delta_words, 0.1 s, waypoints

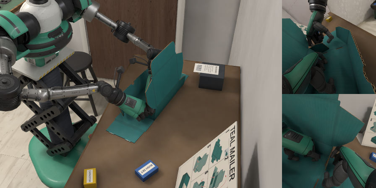R -13 826 906, 19 89 42, 91 0 -42, 32, tips 16 15 108, 16 79 109, 6 44 74, -10 40 66, -22 39 60. L 25 860 996, 0 100 -1, 12 1 99, 33, tips 16 -14 108, 15 -80 109, 6 -43 74, -10 -41 66, -21 -39 60. Base. Camera 861, -1 63 78, 100 2 0

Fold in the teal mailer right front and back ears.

R right 5 down 1 away 6 tipleft 1 close 1t500500500i500499500m500500501r500500500l500500500 L left 1 down 14 away 2 tipaway 1 open 6t504502502i498492503m500500500r500500500l500500499 B500500500
